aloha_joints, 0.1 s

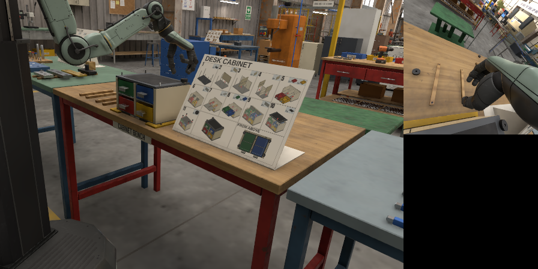R joints -52 11 111 -11 -85 13, 435 420 1034, 3 0 -100, 81 58 2, 44, tips 19 24 149, 31 88 150, 8 88 150, -13 48 79. Torso joints 793. Base. Camera 885 -851 1233, -24 91 -34, 96 28 6
[-0.906, 0.184, 1.938, -0.185, -1.477, 0.235, 0.39, 0.019, 0.024, 0.149, 0.031, 0.088, 0.150, 0.008, 0.088, 0.150, -0.013, 0.048, 0.079, 0.793, 0.000, 0.000, 0.000]

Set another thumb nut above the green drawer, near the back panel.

[-0.918, 0.205, 1.859, -0.039, -1.387, 0.061, 0.38, 0.019, 0.024, 0.149, 0.031, 0.088, 0.150, 0.008, 0.088, 0.150, -0.014, 0.048, 0.078, 0.794, 0.000, 0.000, 0.000]
